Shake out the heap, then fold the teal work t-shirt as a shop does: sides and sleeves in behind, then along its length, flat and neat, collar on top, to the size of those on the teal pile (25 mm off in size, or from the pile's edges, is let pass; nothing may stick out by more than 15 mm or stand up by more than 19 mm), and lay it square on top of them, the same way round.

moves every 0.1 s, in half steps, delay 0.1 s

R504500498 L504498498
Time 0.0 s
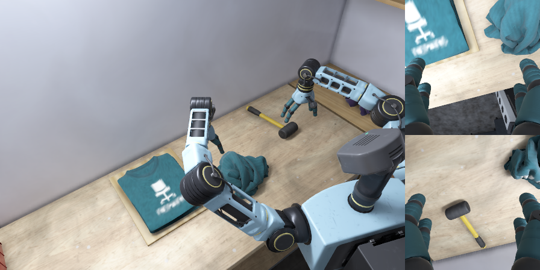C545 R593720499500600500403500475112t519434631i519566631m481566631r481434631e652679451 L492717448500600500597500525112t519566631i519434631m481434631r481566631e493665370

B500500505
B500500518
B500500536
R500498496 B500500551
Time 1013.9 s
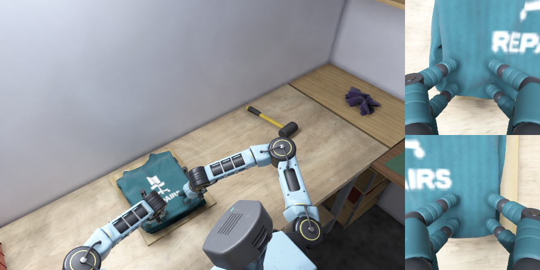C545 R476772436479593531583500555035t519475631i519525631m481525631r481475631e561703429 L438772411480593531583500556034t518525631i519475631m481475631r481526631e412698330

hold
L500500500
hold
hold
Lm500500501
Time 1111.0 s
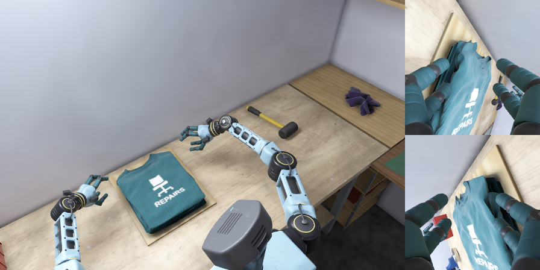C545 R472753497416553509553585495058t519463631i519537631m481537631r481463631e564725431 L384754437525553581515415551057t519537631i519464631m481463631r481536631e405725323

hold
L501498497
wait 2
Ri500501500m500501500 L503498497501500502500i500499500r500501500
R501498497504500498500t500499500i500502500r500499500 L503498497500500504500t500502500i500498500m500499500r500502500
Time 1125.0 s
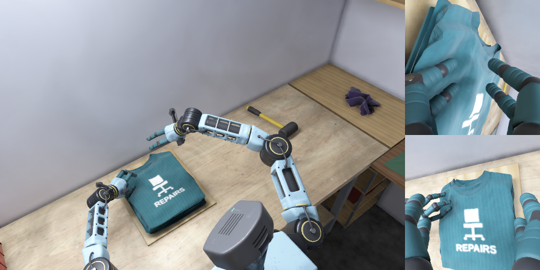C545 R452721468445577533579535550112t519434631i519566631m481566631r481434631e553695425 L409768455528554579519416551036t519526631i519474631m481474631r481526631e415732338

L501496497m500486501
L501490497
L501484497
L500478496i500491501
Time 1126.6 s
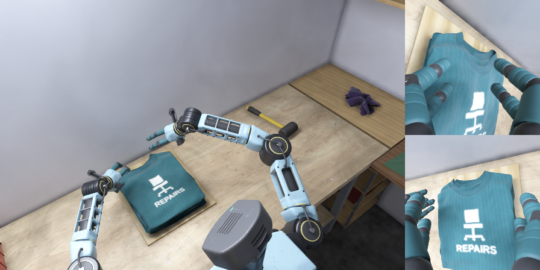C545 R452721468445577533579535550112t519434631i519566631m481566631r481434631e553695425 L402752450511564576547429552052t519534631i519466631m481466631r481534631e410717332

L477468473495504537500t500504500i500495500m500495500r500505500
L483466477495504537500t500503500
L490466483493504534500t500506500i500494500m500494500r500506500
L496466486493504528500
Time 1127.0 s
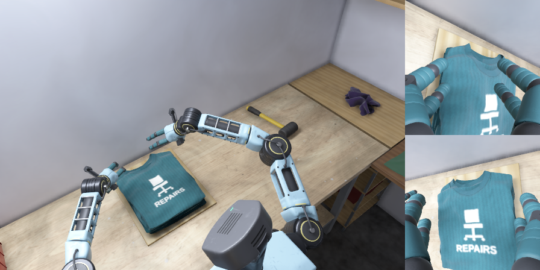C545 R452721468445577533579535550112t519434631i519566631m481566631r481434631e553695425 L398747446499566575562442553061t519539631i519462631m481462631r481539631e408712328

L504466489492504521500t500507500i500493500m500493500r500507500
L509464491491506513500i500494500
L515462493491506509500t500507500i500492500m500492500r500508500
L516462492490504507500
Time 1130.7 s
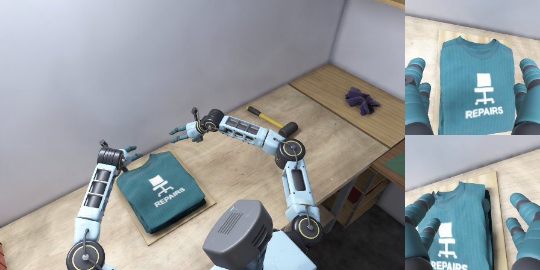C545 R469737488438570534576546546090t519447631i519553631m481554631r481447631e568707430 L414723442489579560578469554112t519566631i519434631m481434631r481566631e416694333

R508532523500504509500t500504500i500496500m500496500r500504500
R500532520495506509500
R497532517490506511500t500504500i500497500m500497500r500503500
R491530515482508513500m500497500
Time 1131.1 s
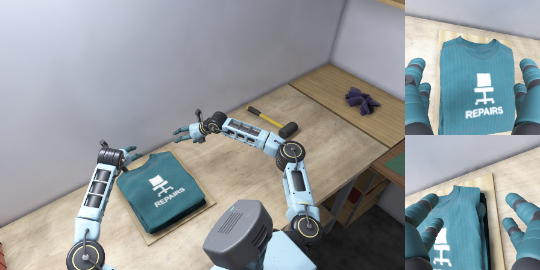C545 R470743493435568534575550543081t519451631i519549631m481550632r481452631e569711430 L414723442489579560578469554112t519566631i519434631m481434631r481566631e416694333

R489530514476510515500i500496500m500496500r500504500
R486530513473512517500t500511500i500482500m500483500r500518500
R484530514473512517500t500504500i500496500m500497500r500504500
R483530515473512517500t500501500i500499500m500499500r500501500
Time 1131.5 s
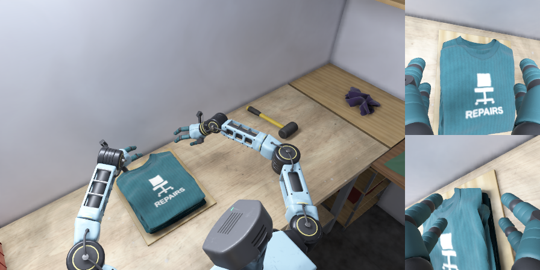C545 R468748496431566529572562531065t519459631i519539632m481541632r481461632e566715431 L414723443489579560578469554112t519566631i519434631m481434631r481566631e416694334

R483530515471512518500t500502499i500498499m500497499r500502499
R482528513471512518500i500497499m500496499r500503499
R483530510470512516500t500503500i500499500m500497500r500501500
R484528509470514516500i500501500r500499500
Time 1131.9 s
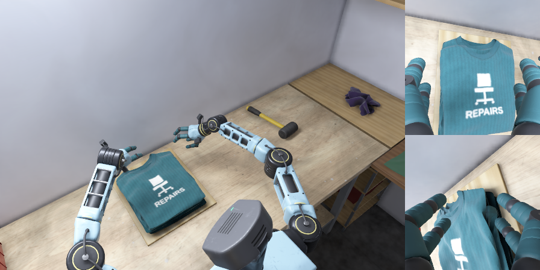C545 R465753499426563522567573514060t519461631i519538631m481538631r481462631e560719431 L414723442489579560578469554112t519566631i519434631m481434631r481566631e416694333

R484528509470514516500t500502500i500498500m500498500r500502500
R487528506473514517500i500499500m500499500r500501500
R488530503474512516500t500501500
R491528500481508511500
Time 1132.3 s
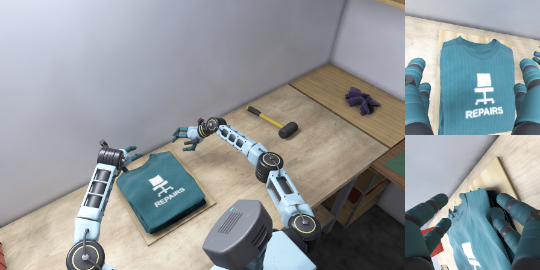C545 R462758501422560517560580496058t519463631i519537631m481538631r481463631e552723429 L414723442489579560578469554112t519566631i519434631m481434631r481566631e416694333

R491528495
R490526493495502503500
R490526493
R492526493
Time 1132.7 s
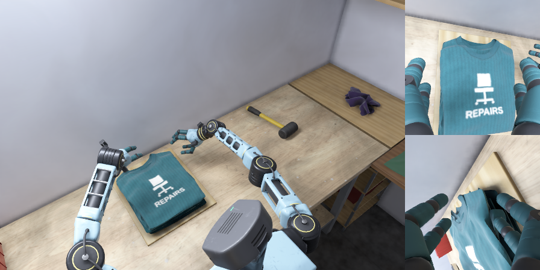C545 R460762501420558515556582489059t519463631i519537631m481538631r481463631e545726427 L414723442489579560578469554112t519566631i519434631m481434631r481566631e416694333

R494526492
R496522491
R496518491
R498514490
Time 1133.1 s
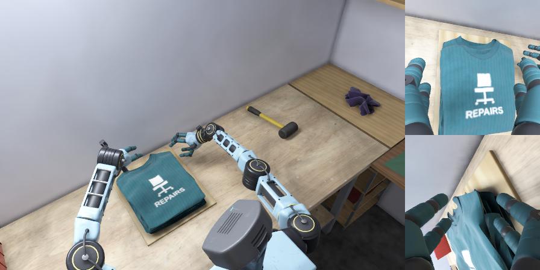C545 R459767501420557515556582489059t519463631i519537631m481538631r481463631e539727425 L414723442489579560578469554112t519566631i519434631m481434631r481566631e416694333

R498510490
R500506491
R500504491e488500492
Re491500495
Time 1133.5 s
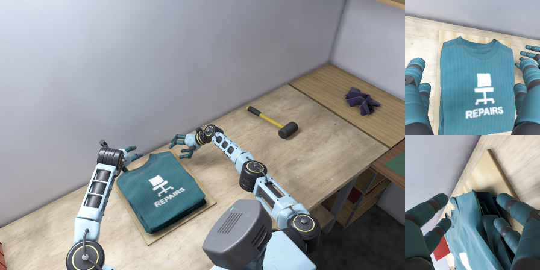C545 R458769501420557516556582489059t519463631i519537631m481538631r481463631e537728424 L414723442489579560578469554112t519566631i519434631m481434631r481566631e416694333

hold
hold
hold
hold
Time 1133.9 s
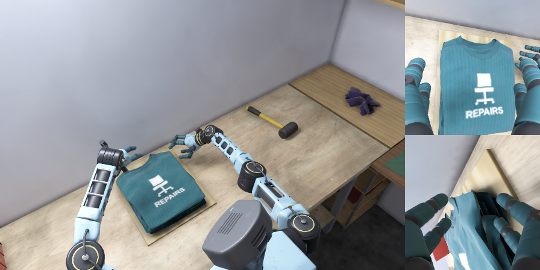C545 R457769501420558516557582489059t519463631i519537631m481538631r481463631e535728423 L414723442489579560578469554112t519566631i519434631m481434631r481566631e416695333

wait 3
R503500492e511506504
R502504490e516508506
R502506490e518512505
R501508488e520514504
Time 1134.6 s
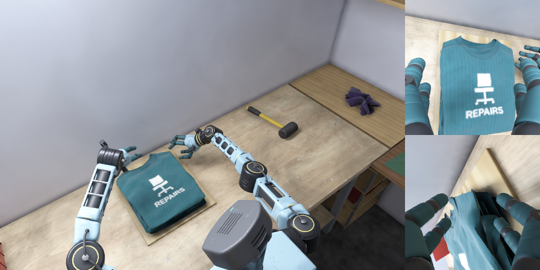C545 R457770500420558516557582489059t519463631i519537631m481538631r481463631e537729423 L414723442489579560578469554112t519566631i519434631m481434631r481566631e416695333

R499506487e517514503
R496502486e511510499
R492500488e503506497
R489498485e494502496 Le498496505
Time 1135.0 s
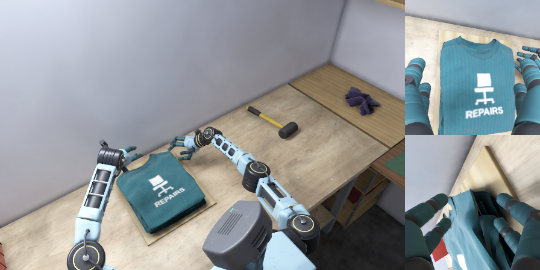C545 R456771499420558516556582489059t519463631i519537631m481538631r481463631e540731425 L414723443489579560578469554112t519566631i519434631m481434631r481566631e416695334

R489498485e492500493
R490494487e492498493
R492496486e493500494 Le498498505
R493490490
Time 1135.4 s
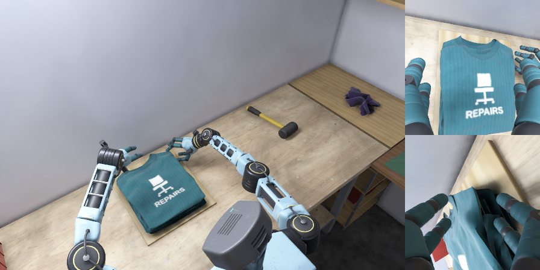C545 R454771498420558516557582489059t519463631i519537631m481538631r481463631e539731425 L414723442489579560578469554112t519566631i519434631m481434631r481566631e417695334

R495486489
R495488489
R494486487
R492488488
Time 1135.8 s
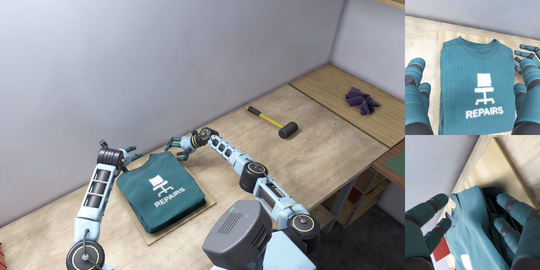C545 R452769497420558515556582489059t519463631i519537631m481538631r481463631e537730424 L414723442489579560578469554112t519566631i519434631m481434631r481566631e416694333

R492490486
R491492484
R491494484
R489496485
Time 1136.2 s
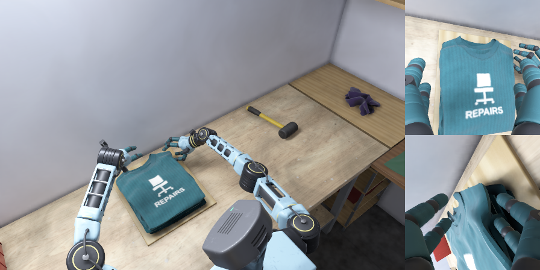C545 R450768496420558515557582489059t519463631i519537631m481538631r481463631e537729424 L414723442489579560578469554112t519566631i519434631m481434631r481566631e416694333

R489496485501502502500m500499500
R488496483
R491496484
R492498486500500500500
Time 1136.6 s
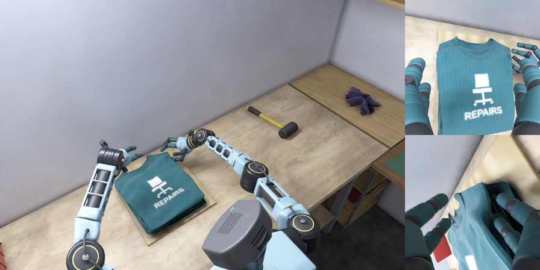C545 R448768495420557516556582489059t519463631i519537631m481538631r481463631e538730424 L414723442489579560578469554112t519566631i519434631m481434631r481566631e416694333

R492498488
R494498487m500499499
hold
R500498491
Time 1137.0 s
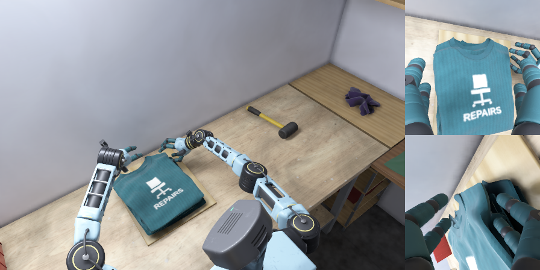C545 R446768494420557516556582489059t519463631i519537631m481537631r481463631e537730423 L414723442489579560578469554112t519566631i519434631m481434631r481566631e416694333

hold
hold
Rm500501501
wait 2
L500500496
L496502495t500499500i500502500m500502500r500498500
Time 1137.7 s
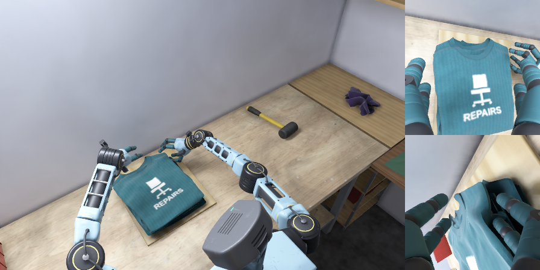C545 R446768494420557516556582489059t519463631i519537631m481536631r481463631e537730423 L414723442489579560578469554112t519566631i519434631m481434631r481566631e416694333

L490504493502498499500i500501500m500501500r500499500
Rm500502500 L482508490504498498500
L476512487505498497500t500496501i500506502m500506502r500494502
L468516484505498497500t500497500i500502500m500503500r500497500
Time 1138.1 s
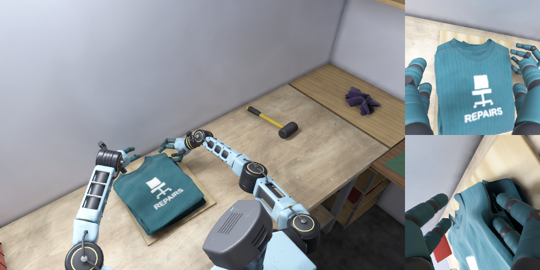C545 R446768494420557516556582489059t519463631i519537631m481536631r481463631e537730423 L412724442489578561578468554112t519565631i519435631m481435631r481565631e415695333

L463518482507498497500t500495502i500509503m500509503r500491503
Rm500503501 L456520481508496494500t500498499i500501499m500501499r500499499
L453524480508496494500t500495501i500508502m500508502r500492502
L451528480508496494500t500499499i500499498m500499498r500501498
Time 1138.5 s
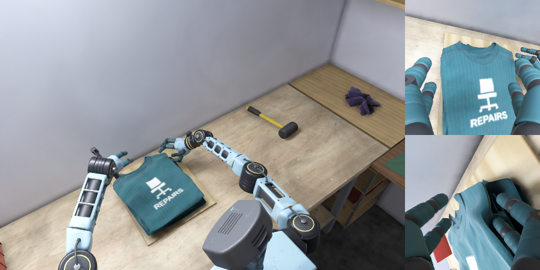C545 R446768494420557516556582489059t519463631i519537631m481536631r481463631e537730423 L405727439490576564576464554103t519560632i519441633m481441633r481559633e412697328

Rm500503500 L452528482509496496500t500497501i500505501m500505501r500495501
L454528481511496495500t500490502i500515502m500515502r500485502
L458528484510496493500t500500499i500500499m500500499r500500499
Rm500504500 L462528484510496493500t500494501i500509501m500509501r500491501
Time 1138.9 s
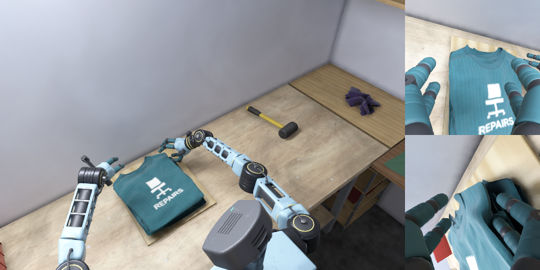C545 R446768494420558516556582489059t519463631i519537631m481536631r481463631e537730423 L397732437491573568574459554088t519553633i519449634m481450634r481550634e408702324

L464530488508494494500t500503498i500494497m500494497r500506497
L469530490508494494500t500497500i500504500m500504500r500496500
L473530495510496493500t500501498i500496498m500496498r500504498
L477528497510496493500t500497500i500505500m500505500r500495500
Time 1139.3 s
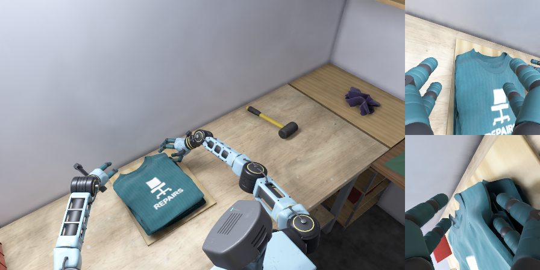C545 R446768494420558516556582489059t519463631i519537631m481537631r481463631e537730423 L391737435492570571570453554088t519553632i519449633m481450633r481551633e405706320

Rm500504500 L480528500509494487500t500489501i500518500m500518500r500482500
L484528503509492481500t500499500i500501500m500501500r500499500
L486530504507490472500t500493500i500508500m500508500r500491500
L486530504507488468500t500503498i500491498m500491498r500509498
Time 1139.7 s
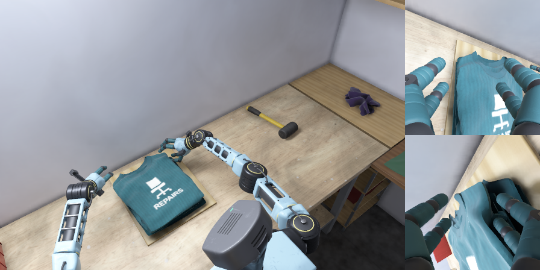C545 R446768494420558516556582489059t519463631i519537631m481537631r481463631e537730423 L388742436495566575564445553074t519548632i519457633m481457633r481543633e404710319

L486528504507488466500t500502499
L486530504507488466500t500503499i500494498m500494498r500507498
Rm500505500 L489530505507488466500i500498499r500503499
L490530507507488468500m500501500r500499500
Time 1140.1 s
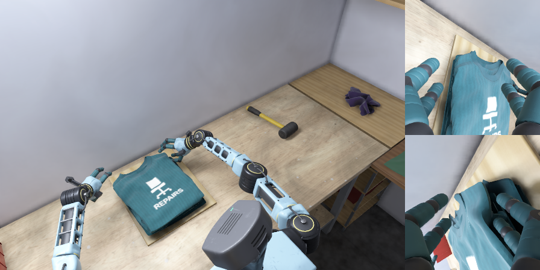C545 R446768494420558516557582489059t519463631i519537631m481537631r481463631e537730423 L385747437503564577548432555082t519549631i519451631m481451631r481549631e404714320

L492530506507488466500t500495501i500507501m500507501r500492501
L491530504507488466500t500499500i500502500m500502500r500498500
L491532504508488465500t500496500i500507500m500507500r500494500
L494532505509488467500t500501500i500499500m500499500r500501500
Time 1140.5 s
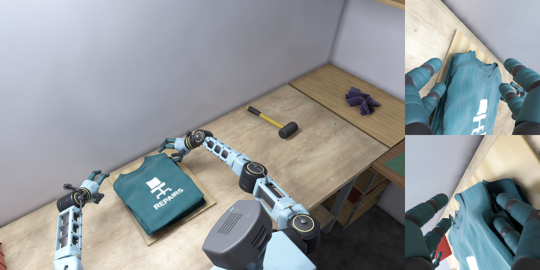C545 R446768494420558516556582489059t519463631i519537631m481537631r481463631e537730423 L384752439510560579530422555076t519547631i519455631m481455631r481545631e405719322

L494532505508490470500t500499500i500499500m500499500r500501500
L496532506506492475500
L498532505503494483500
L503534507
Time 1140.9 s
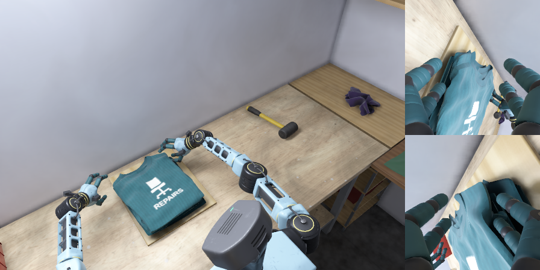C545 R446768494420558516556582489059t519463631i519537631m481537631r481463631e537730423 L382758440516555582513416553075t519546631i519455631m481455631r481545631e406725324

L507534510
L507534510
L509534511
Rm500505500 L512534512
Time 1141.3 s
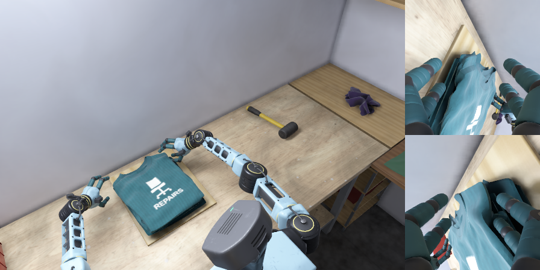C545 R446768494420558516556582489059t519463631i519537631m481537631r481463631e537730423 L383764442516554582511416553075t519546631i519455631m481455631r481545631e407728326

L514530511
L513526509
L511520506
L509514505
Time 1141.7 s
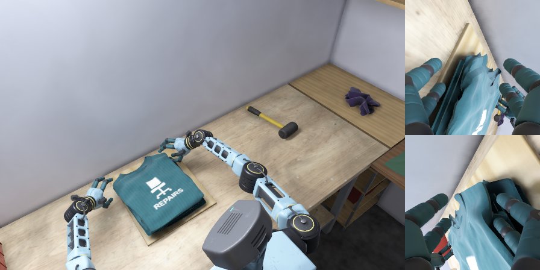C545 R446768494420558516556582489059t519463631i519537631m481537631r481463631e537730423 L385769444516554582511416553075t519546631i519455631m481455631r481545631e409731329

L508510503
L505506502
L504504500
hold
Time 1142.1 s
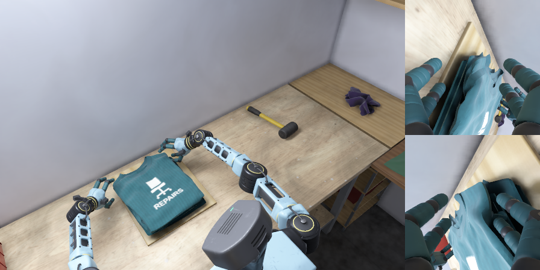C545 R446768494420557516556582489059t519463631i519537631m481537631r481463631e537730423 L385771445516554582511416553075t519546631i519455631m481455631r481545631e410732330

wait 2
L504498498
L504498500
R504498494 L507498506
L509498509
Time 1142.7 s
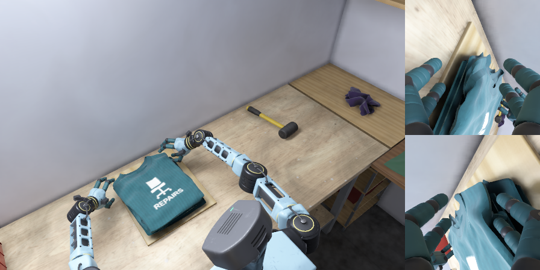C545 R446768494420557516556582489059t519463631i519537631m481537631r481463631e537730423 L386771445516554582511416553075t519546631i519455631m481455631r481545631e410732331

R504496494 L512498512
R505496496 L512496512
R505494496 L512496512
L509496511
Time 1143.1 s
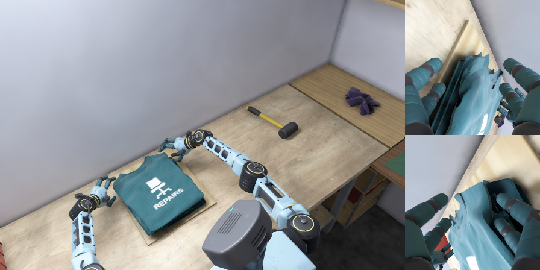C545 R446767494420558516556582489059t519463631i519537631m481538631r481463631e537729423 L387771448516554582511416553075t519546631i519455631m481455631r481545631e411732333

L509498511
L509498509500500500500
Rm500501501 L509498509
Rm500500501 L508498507
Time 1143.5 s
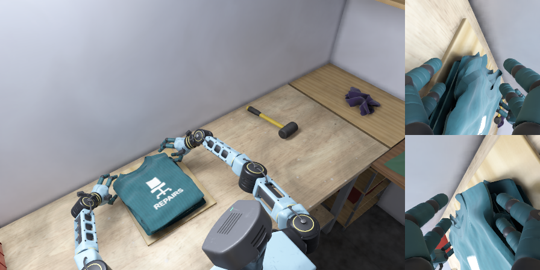C545 R446767494420557516556582489059t519463631i519537631m481541631r481463631e536729423 L388771450516555582511416553075t519546631i519455631m481455631r481545631e413732335

L508498507
R504498494m500499500 L509498509
Rm500498500 L509498509
Rm500497500 L509500509
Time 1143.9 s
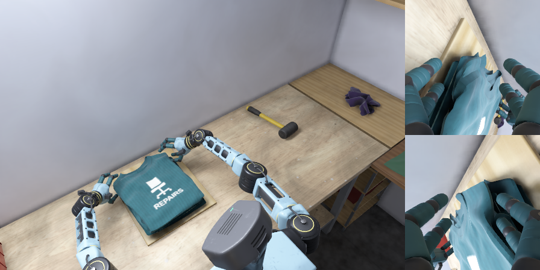C545 R446767494420558516557582489059t519463631i519537631m481541632r481463631e537729423 L388771451516555582511416554075t519546631i519455631m481452631r481545631e415732338

Rm500496500 L509500509m500503501
Rm500497499 L508500507
hold
Lm500502500
